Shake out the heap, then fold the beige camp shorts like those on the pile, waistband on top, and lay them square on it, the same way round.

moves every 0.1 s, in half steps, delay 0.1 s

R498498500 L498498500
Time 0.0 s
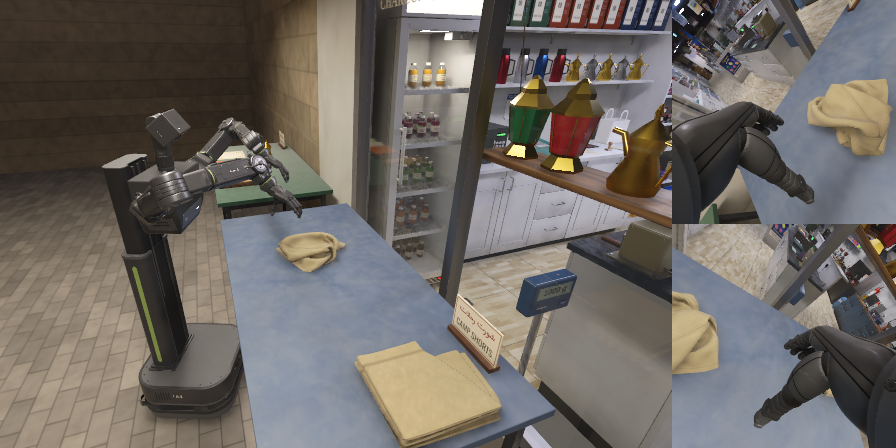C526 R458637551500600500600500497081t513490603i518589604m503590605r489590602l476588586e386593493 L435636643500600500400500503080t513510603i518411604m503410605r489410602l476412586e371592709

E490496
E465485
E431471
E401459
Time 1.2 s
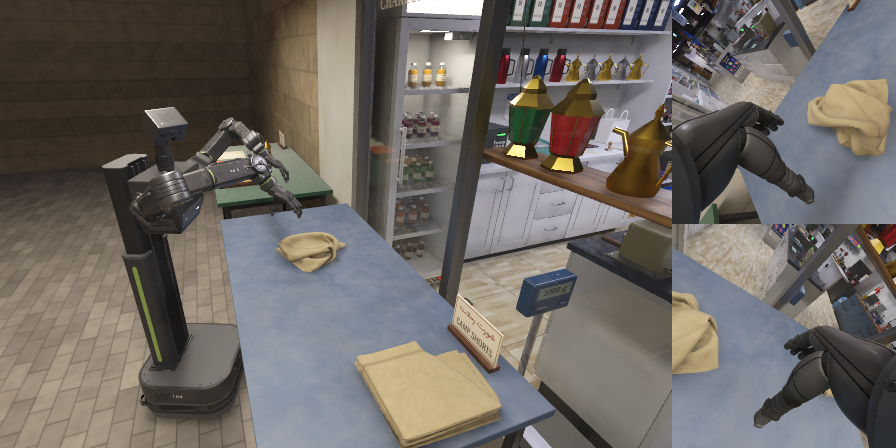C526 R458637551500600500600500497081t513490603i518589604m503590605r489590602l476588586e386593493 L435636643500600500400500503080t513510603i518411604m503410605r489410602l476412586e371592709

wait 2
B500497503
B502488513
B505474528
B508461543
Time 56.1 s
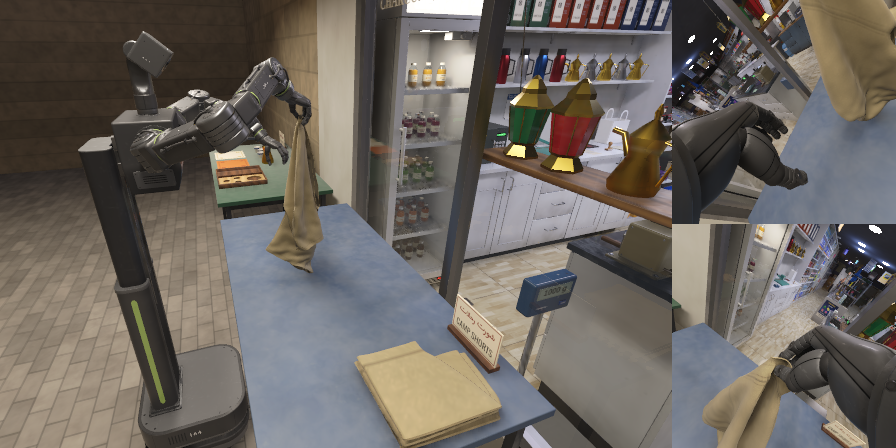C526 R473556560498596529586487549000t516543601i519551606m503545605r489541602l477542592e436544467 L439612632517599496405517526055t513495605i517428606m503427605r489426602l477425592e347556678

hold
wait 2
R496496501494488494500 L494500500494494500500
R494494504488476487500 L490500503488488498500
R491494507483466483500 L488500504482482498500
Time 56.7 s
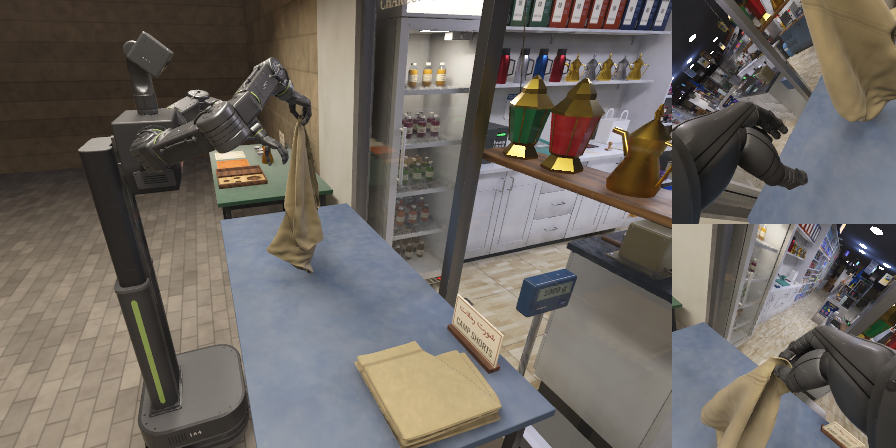C526 R473556560498596529586486550000t516543601i519551606m503545605r489541602l477542592e436544467 L439612632517599496405517525055t513495605i517428606m503427605r489426602l477425592e347556678

R490492509481462481500 L487500506480480497500
R488492509480462480500 L487502506479480499500
R488492509480462478500 L487502506479480499500
R488494509480462478500 L485502505479480499500
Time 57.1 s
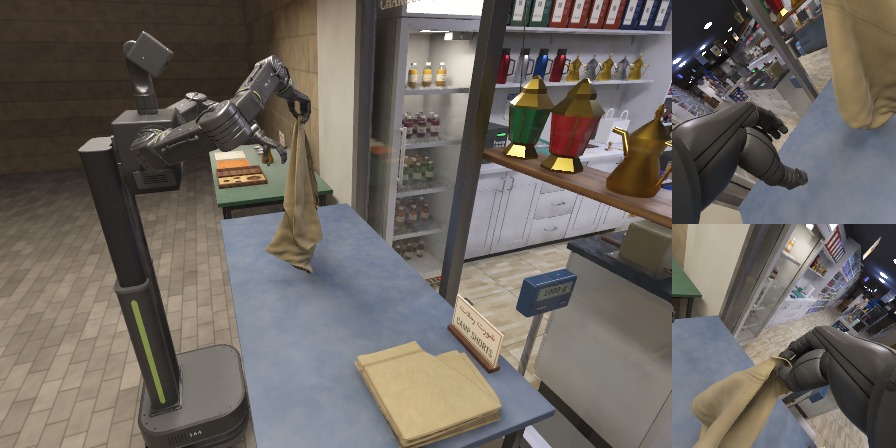C526 R472555561503598520573484566000t516543600i519551606m503545605r489541602l477542592e437544469 L438612633519597487403520514055t513495605i517428606m503427605r489426602l477425592e344558679

R488494509481462481500 L485502505477478498500
R489494507481462481500 L485500505479478499500
R489494507481462481500e505492515 L487500506479478499500
R487494508480460480500e503490514 L487502506479480499500
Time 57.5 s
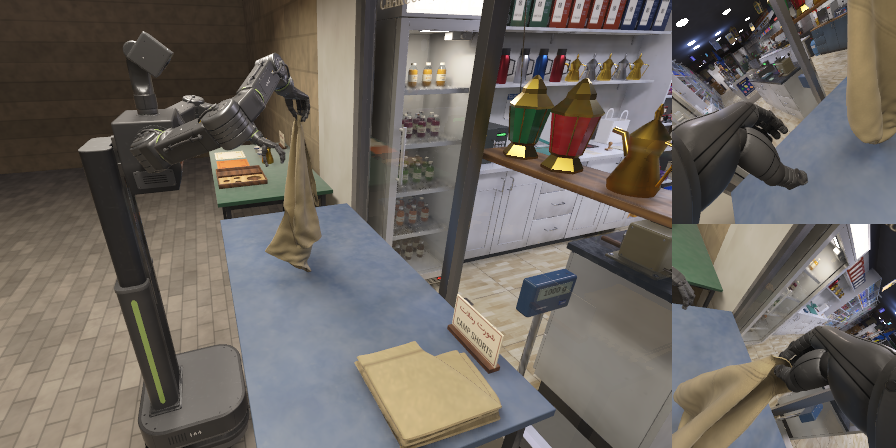C526 R471555563511599510556485581000t516543600i519551606m503545605r489541602l477542592e438543471 L436613634521595479402522500055t513495605i517428606m503427605r489426602l477425592e340561680

R487494508480460478500 L487502506480480497500
R487494508480460478500 L485502505480480497500
R487494506482462479500e502490513 L485502505480480497500
R487496506487462478500e501494504 L486500503479480499500
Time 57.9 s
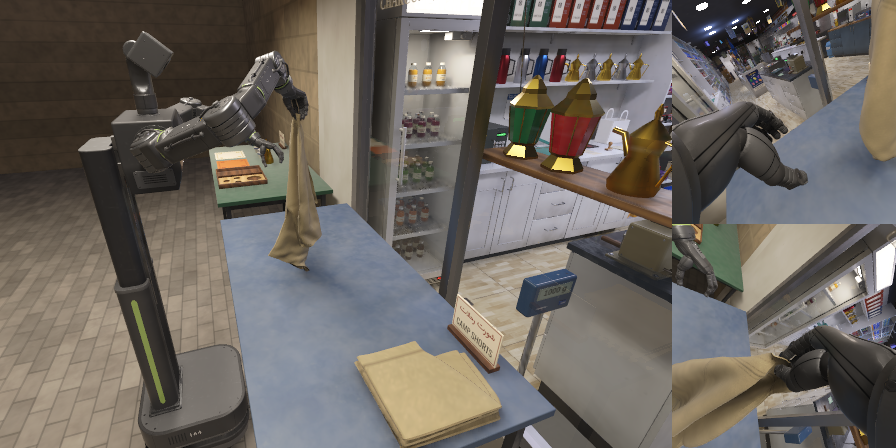C526 R470554564522597502534490594000t516543600i519551606m503545605r489541602l477542592e438542473 L435613635526592470404522485055t513495605i517428606m503427605r489426602l477425592e336564680

R486496503494464476500e498500495 L486502503477480498500
R487496502498464476500 L486502503477478498500
R485496501502464477500 L486502503479478499500
R485496501502462475500 L486502503479478499500
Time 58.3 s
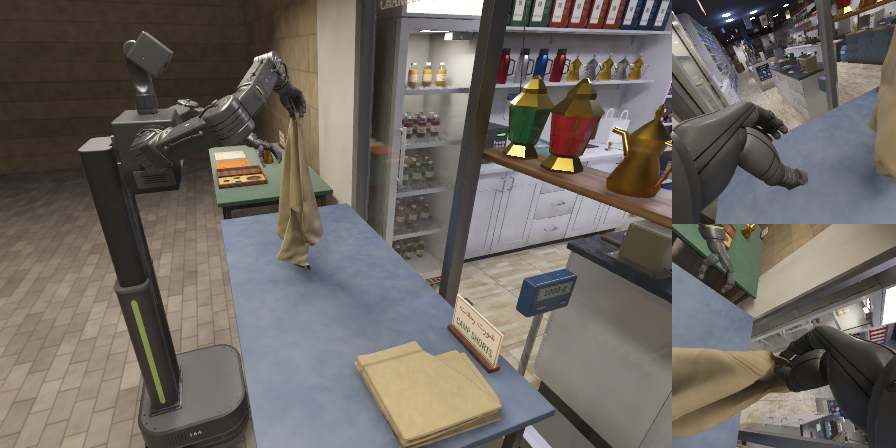C526 R469554565532595503516491598000t516543600i519551606m503545605r489541602l477542592e438541473 L433613635529588463406521474055t513495605i517428606m503427605r489426602l477425592e332566680

R485496501504462476500 L488502504479480499500
R487496502504462476500 L487502506479480499500
R485496501502464475500 L485502505480480497500
R485496501502464475500 L485502505480480497500
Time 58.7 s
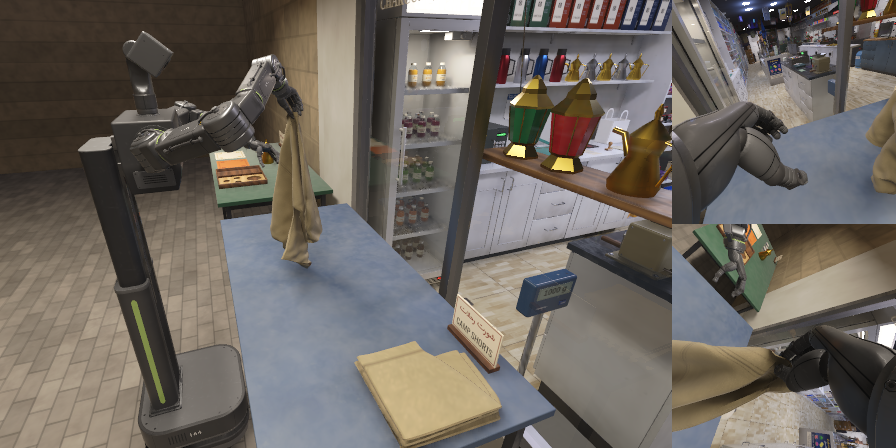C526 R467553566543590512494489599000t516543600i519552606m503545605r489541602l477542592e438544471 L432614636534583457409517461055t513495605i517428606m503427605r489426602l477425592e329568679

R485496501502464475500 L486502503480478497500
R485496501502462475500r500499500 L486502503479478499500
R485498499504464476500 L486502503479478499500
R485498499504464476500 L486502503479480499500
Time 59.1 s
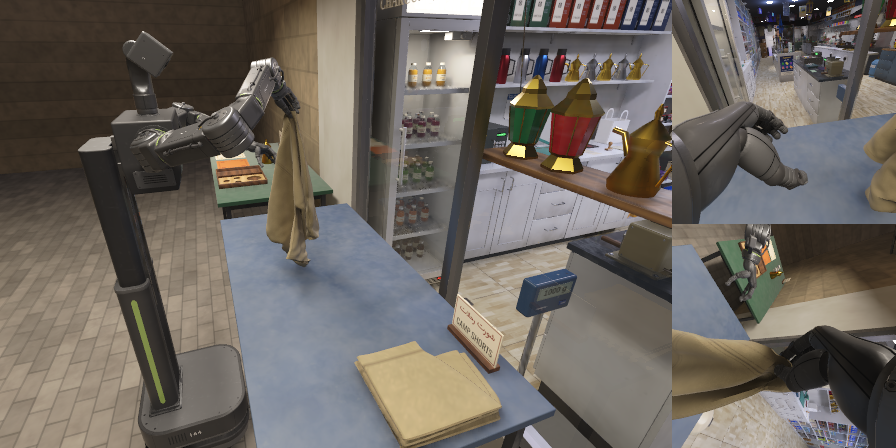C526 R466553567551583522474490596000t516543600i519552606m503544604r489541602l477542592e438548469 L430614637541578452415513449055t513495605i517428606m503427605r489426602l477425592e325569679

R485498499502464475500e499514491 L486502503479480499500
R483496500502462475500e500512494 L486502503479480499500
R485496501502462475500i497471486 L485502505479480499500
R485496501502462475500 L486502503479480499500
